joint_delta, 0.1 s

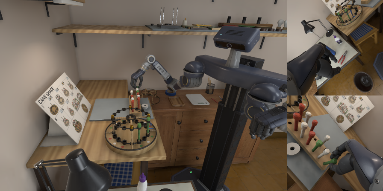R joints 105 63 -44 99 75 -100 -17, 303 -543 123, 0 0 -100, 100 -10 0, 14, tips 15 28 124, 24 54 126, 7 60 125, -10 40 66, -21 39 59. L joints 101 83 -30 121 126 -105 0, 248 298 232, 0 -1 -100, -82 57 0, 7, tips 15 -31 125, 15 -62 125, 6 -44 74, -10 -41 66, -21 -39 59. Torso joints 559. Base. Camera 892 497 639, -48 -76 -44, -85 52 3

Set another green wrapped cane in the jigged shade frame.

R489529519492518483517486t501509498i499500498m499495498r500500497l500500498 L500500500500500500500499t500500500i499500500m500500500r500500500l500500500
